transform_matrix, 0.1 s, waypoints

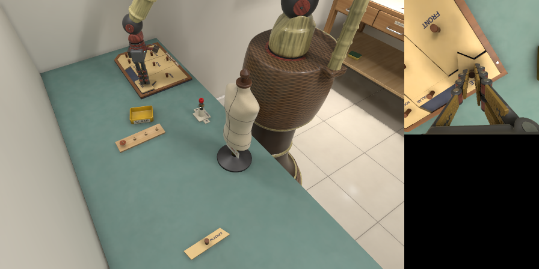R 562 -355 49, -1 1 -100, 47 88 1, 12. Base. Camera 790 725 852, -29 -59 -75, -89 45 -1
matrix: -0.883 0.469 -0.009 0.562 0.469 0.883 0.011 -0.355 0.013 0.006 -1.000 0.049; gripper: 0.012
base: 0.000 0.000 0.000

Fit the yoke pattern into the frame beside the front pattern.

matrix: -0.879 0.477 0.001 0.562 0.477 0.879 0.006 -0.355 0.002 0.005 -1.000 0.042; gripper: 0.007
